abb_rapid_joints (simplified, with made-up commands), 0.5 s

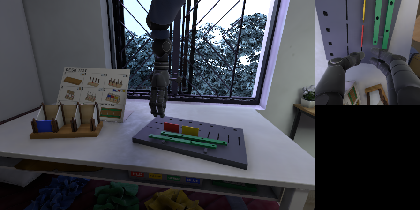R joints 107 47 -126 96 -67 10 -44, 781 -400 118, -4 0 -100, -100 -1 4, 15, tips 0 -20 177, 15 18 178, -15 18 178. Torso joints 727. Base. Camera 147 -626 367, 89 34 -31, 36 -93 1
MoveAbsJ [106.7,46.6,-125.9,95.6,-67.0,10.2,-43.6], v10, fine, tool0;
g_MoveTo 15.0;
Set_thumb [0.0,-19.7,177.1];
Set_index [15.2,17.8,178.1];
Set_middle [-15.2,17.7,178.4];
Set_torso [727.5];
Set_base [0.0,0.0,0.0];

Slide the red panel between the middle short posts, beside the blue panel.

MoveAbsJ [104.7,47.5,-127.1,90.0,-65.2,10.6,-46.9], v150, fine, tool0;
g_MoveTo 15.5;
Set_thumb [0.0,-20.6,177.0];
Set_index [15.2,17.6,178.2];
Set_middle [-15.2,17.1,178.5];
